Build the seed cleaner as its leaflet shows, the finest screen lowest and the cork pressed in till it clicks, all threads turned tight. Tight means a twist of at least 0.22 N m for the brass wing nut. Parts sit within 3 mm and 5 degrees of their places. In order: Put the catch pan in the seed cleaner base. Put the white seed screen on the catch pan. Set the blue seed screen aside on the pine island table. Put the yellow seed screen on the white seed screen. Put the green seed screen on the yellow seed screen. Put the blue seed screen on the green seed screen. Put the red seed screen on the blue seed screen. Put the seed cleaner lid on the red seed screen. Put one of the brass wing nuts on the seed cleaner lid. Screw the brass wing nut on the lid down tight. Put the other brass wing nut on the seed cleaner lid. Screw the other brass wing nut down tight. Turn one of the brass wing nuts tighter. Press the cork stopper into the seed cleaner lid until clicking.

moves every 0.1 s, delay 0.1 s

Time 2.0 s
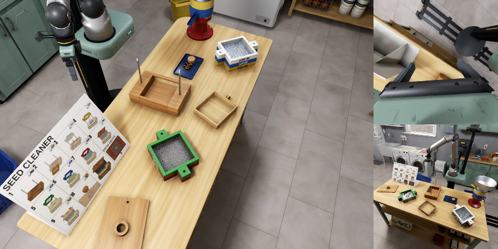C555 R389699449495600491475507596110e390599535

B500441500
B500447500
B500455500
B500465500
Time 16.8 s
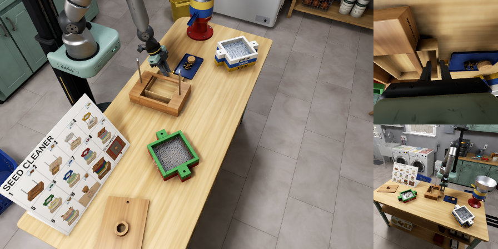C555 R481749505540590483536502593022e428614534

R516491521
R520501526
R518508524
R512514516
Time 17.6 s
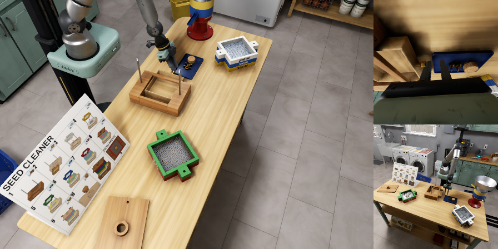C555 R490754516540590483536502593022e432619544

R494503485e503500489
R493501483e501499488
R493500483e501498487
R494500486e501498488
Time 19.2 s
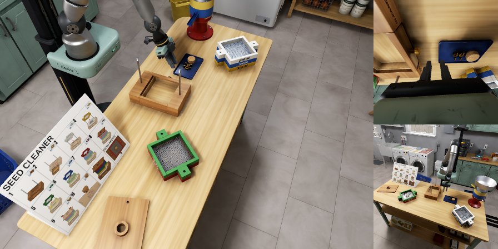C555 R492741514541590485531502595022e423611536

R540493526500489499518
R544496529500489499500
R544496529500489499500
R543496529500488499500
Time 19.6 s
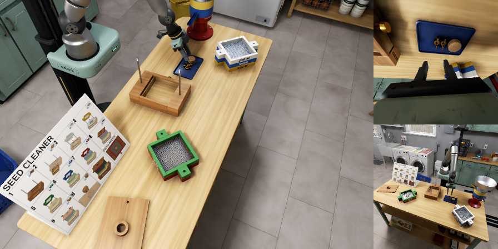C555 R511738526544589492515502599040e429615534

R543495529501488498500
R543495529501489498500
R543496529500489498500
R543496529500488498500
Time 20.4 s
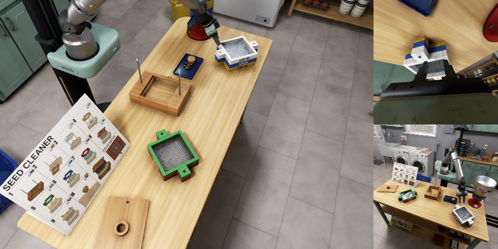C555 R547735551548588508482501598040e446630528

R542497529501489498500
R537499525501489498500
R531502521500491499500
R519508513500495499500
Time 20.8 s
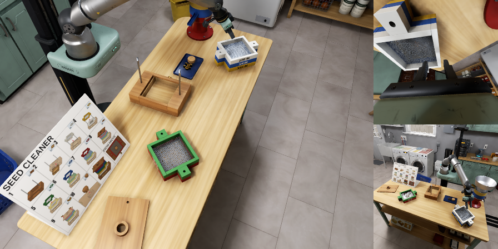C555 R566734563546587517465500594040e459649527

R508513507
R502509502
hold
hold
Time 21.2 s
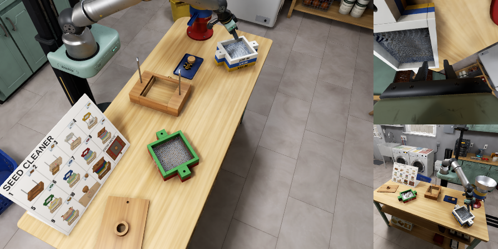C555 R568737565547586518463500593040e461653528

hold
R500505500500499500500
R499509500
R499514500
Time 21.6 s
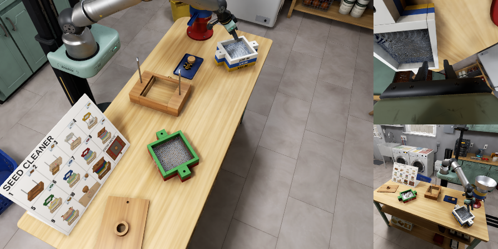C555 R568739565547586519462500593040e461654528

R500517500501500500500
R500516500
R499511499
R499505500
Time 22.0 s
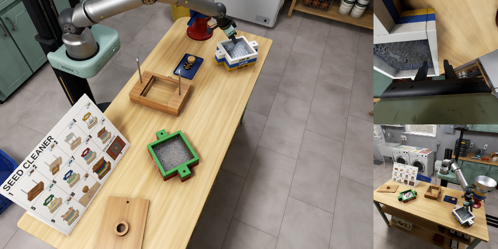C555 R568746565547586519462499593040e463657528

hold
hold
R500500500500500499460
hold
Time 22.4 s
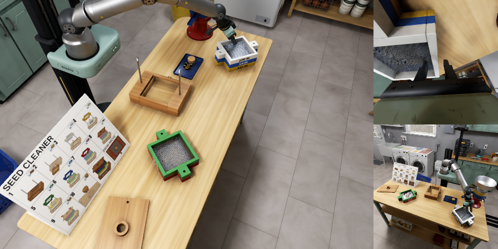C555 R568746565547586519462500593040e463657528

hold
hold
R500498500
R500491500
R498483498
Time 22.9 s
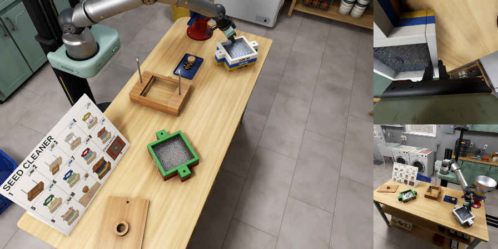C555 R568746565547586519462500593012e463657528

R489474490500503500500
R480468481500506500500
R472467474499508500500
R467471471499509501500
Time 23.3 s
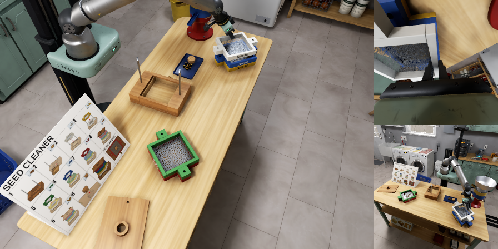C555 R562734559549586517468499595012e454640525

R465473470500509501500
R465473469500509501500
R465473469499510501500
R465473469499510500500
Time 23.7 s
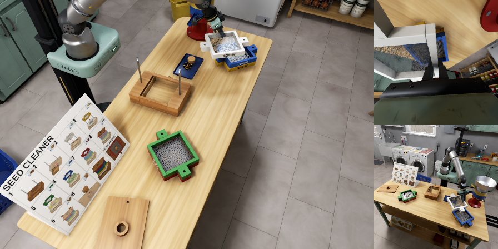C555 R548723548550586511480499598012e443627523

R464475469500509500500
R464477468500509501500
R463478467499510501500
R462480467499510501500
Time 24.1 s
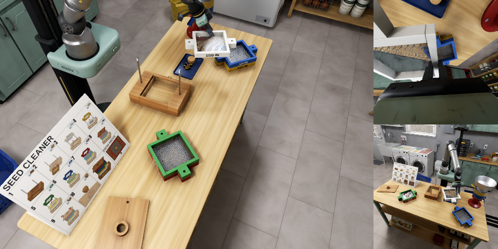C555 R530711532551586502497499600012e422610521

R461482467500510500500
R461485466500510500500
R461486466500509501500
R461488465499509501500
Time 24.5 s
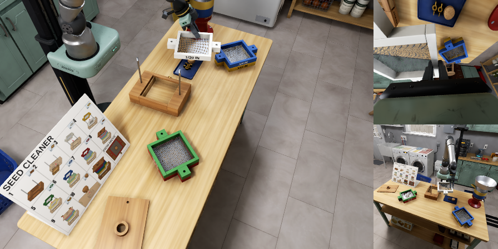C555 R513703517551586494512499599012e405602520

R460489464499510501500
R460490465500510501500
R460491466500509500500
R462492467499509500500
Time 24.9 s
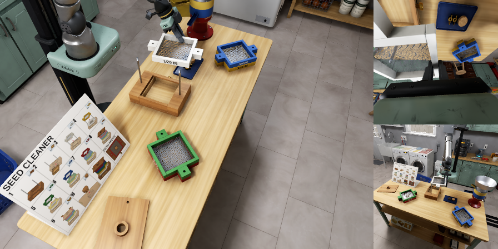C555 R495698501549586487527499596012e389598522

R470500475499507501500
R480509483500505501500
R491514491
R497514496
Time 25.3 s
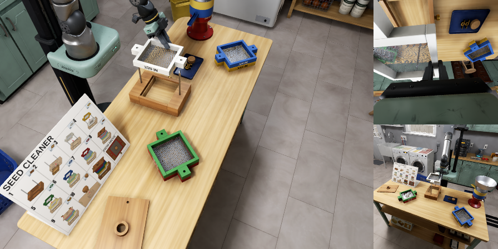C555 R484700492548586482536499593012e385598523

R500510499
R500503500
hold
hold
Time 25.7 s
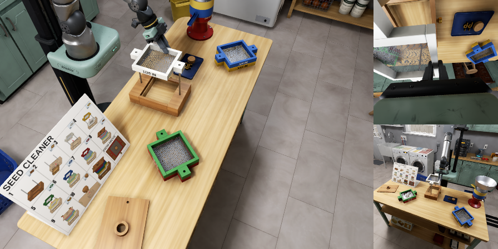C555 R483703491547586482536500593012e386598522

hold
hold
R500500500499500500500
R500502500
R500504500
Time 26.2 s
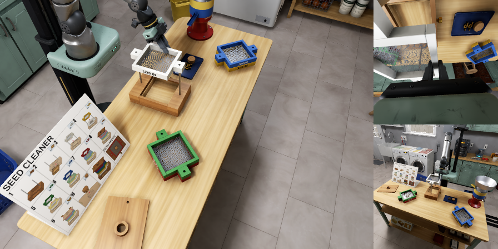C555 R484703491548586482536500593012e386598522

R500505500
R500505500499500500500
R499505500
R499504500
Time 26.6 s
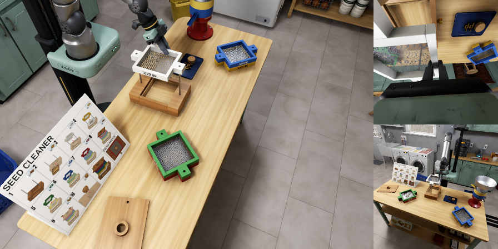C555 R484706491548586481536501593012e388598521

R500504500
R500505500
R500505500
R500503500
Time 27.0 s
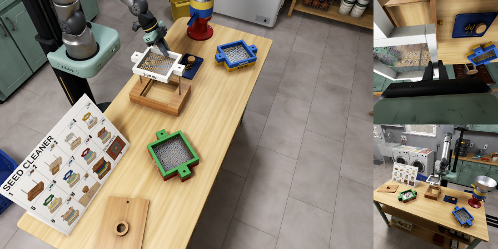C555 R483708491548586481536501593012e389598521

R500502500
R500502500
R500503500
hold
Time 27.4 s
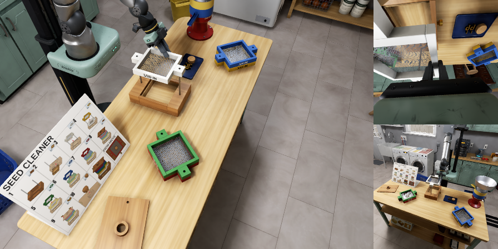C555 R484710492548586481536501593012e391599521

hold
hold
R500506499
R500514499
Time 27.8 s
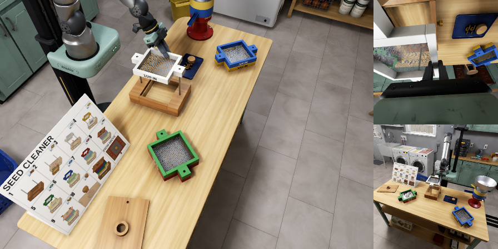C555 R484711492548586481536501593012e392599520

R500521499
R499524500
R500526500
R500526500
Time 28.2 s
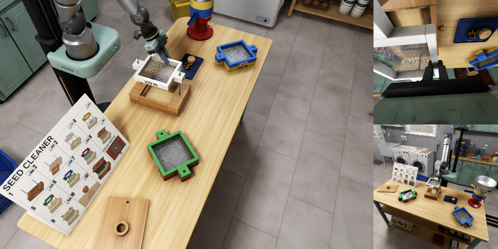C555 R484721491548586482536500593012e401601520

R500526500
R500525500
R500525499
R499525499
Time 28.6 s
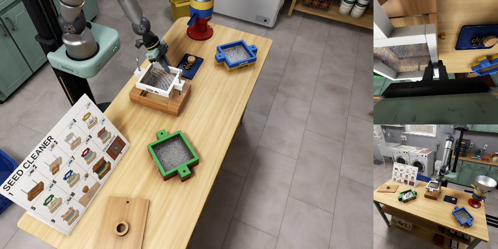C555 R484733492548586482536500593012e414606524

R500525499
R500522500
R500516500
R500510500e512508507
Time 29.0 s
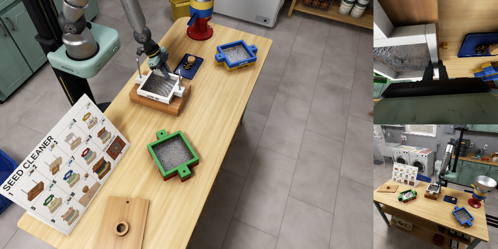C555 R484743491548586481536500593012e424611526

R500504500e506504506
R500501500e501501502
hold
hold
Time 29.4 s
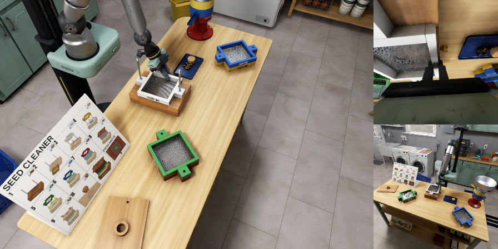C555 R484744491548586481536500593012e425612527

R500500500
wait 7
R500500500500500500516
hold
hold
hold
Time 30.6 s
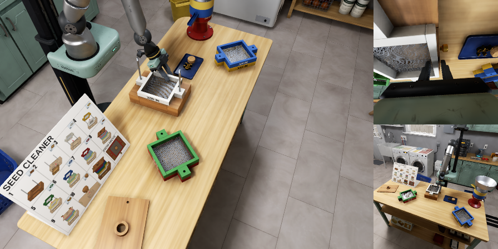C555 R484744492548586482536500593028e425612527

hold
R500495500
R500488500
R499477500
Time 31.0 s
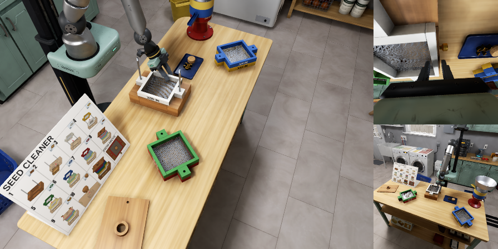C555 R484741492548586481536500593028e423610527

R500466500
R501460501
R502460502
R509470508500498500500
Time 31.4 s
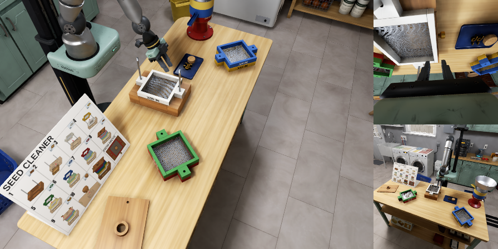C555 R484727492548586481536500593028e409604523

R520484517500495500500
R531498525500492500500
R537506531500491500512
R539509534500490499500
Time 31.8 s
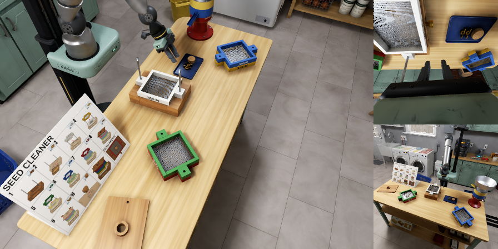C555 R494721500549586485527501596028e405602520

R540509535500490499500
R539509534500490499500
R539509534500490499500
R540509534500489499500
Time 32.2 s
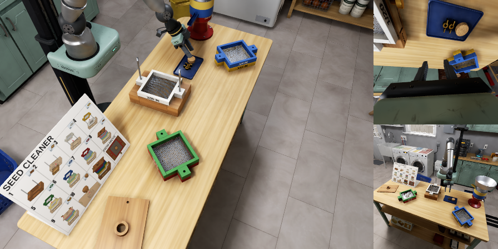C555 R514726518552585494511501599040e422610523

R539509534500490499500
R539509534500490499500
R539509535500490499500
R539510533501490499500
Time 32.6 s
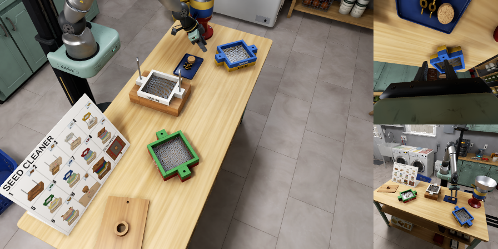C555 R529730531553585501496501600040e432616523

R539509534501490499500e529527491
R539509533500490499500
R539509533500490499500
R539509534500490499500
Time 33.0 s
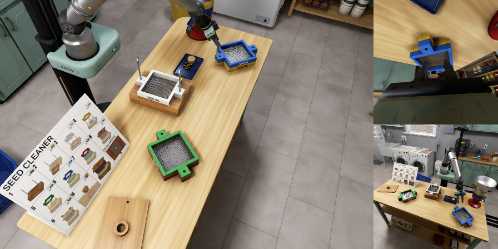C555 R549734549552584511479500598040e448632520

R539509534500490500500
R536510533501490500500
R533512529501491499500
R523514520500494499500
